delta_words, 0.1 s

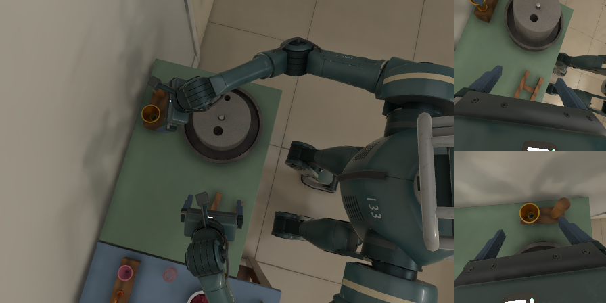R -171 923 272, -54 84 6, 10 -1 99, 110. L -26 849 12, 5 86 50, 99 0 -11, 110. Base. Camera 1796, 1 99 16, 100 -1 0

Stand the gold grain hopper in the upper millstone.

R left 9 down 10 away 1 close 38 L right 0 B500500500
